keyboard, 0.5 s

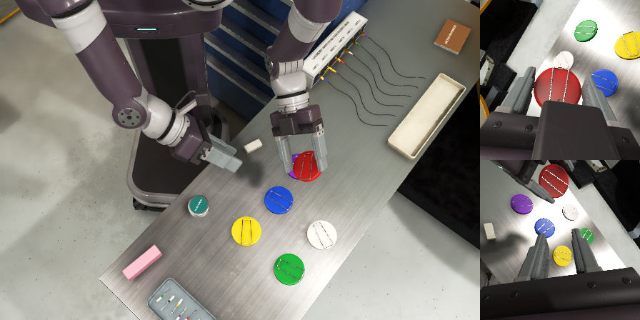R -13 746 340, 77 62 -16, 25 -52 -81, 35. L 143 799 348, 23 60 -77, -80 56 20, 69. Camera 953, 1 91 41, 100 -1 0

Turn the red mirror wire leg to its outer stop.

R> d52 f26 s10 k11 q12 L> a36 s6 e27 l8 x10
